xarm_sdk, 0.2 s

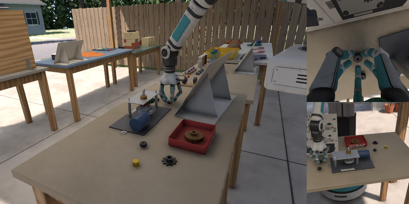R 676 -81 29, 0 0 -100, 84 54 0, 36, tips 0 -26 147, 25 -8 146, 15 21 146, -15 21 146, -25 -8 147. Camera 44 775 438, 61 -70 -37, -76 -65 -3
arm.set_servo_cartesian([675.8, -80.5, 28.9, -179.9, -0.3, 122.6])
arm.set_gripper_position(194)
arm.move_thumb(0.0, -26.0, 146.8)
arm.move_index(24.9, -8.3, 146.3)
arm.move_middle(15.4, 21.1, 146.5)
arm.move_ring(-15.0, 21.1, 146.3)
arm.move_little(-24.7, -8.2, 146.5)

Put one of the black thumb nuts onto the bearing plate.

arm.set_servo_cartesian([675.5, -80.8, 18.9, -180.0, -0.3, 122.6])
arm.set_gripper_position(145)
arm.move_thumb(0.0, -20.9, 146.8)
arm.move_index(20.9, -6.3, 146.3)
arm.move_middle(12.4, 17.1, 146.5)
arm.move_ring(-13.0, 17.1, 146.3)
arm.move_little(-19.7, -6.2, 146.5)
